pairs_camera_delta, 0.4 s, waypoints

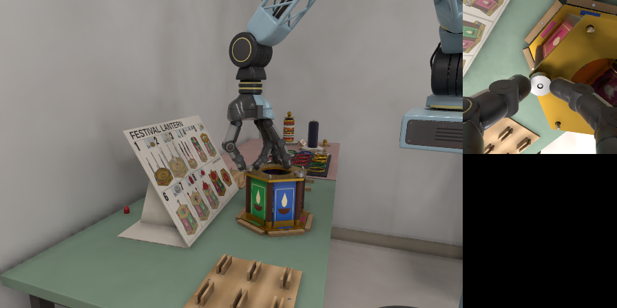R 47 21 788, 0 98 21, 95 -6 30, 19, tips 0 -22 176, 30 94 177, 0 21 178, -30 95 177. Camera 357, 0 -98 -21

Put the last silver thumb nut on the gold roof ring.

position x=+0 y=+0 z=-1 rotation rx=+0.2 ry=+28.4 rz=+6.3 grip=-15 thumb thumb_x=+0 thumb_y=+7 thumb_z=-3 index index_x=+0 index_y=+1 index_z=+0 middle middle_x=+0 middle_y=-12 middle_z=-4 ring ring_x=+0 ring_y=+0 ring_z=+0
